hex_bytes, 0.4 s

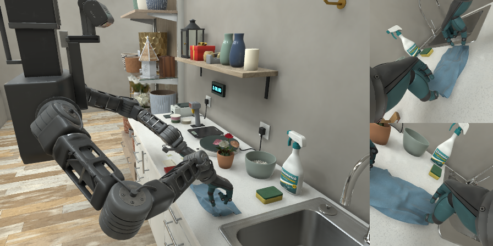R 134 611 828, -1 100 0, 96 1 28, 21, tips 15 22 124, 15 72 126, 7 44 74, -10 41 66. L 54 607 1014, 14 99 -9, -95 16 27, 35, tips 15 -22 124, 21 -72 126, 4 -72 125, -13 -72 122. Base. Camera 1571, 0 33 94, 100 0 0

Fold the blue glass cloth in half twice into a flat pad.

84F7357E87E27F46E0C758008008008008008008008008008008008008AB83C7BC71975F4A7A1E800800800800800800800800800800800800800800800
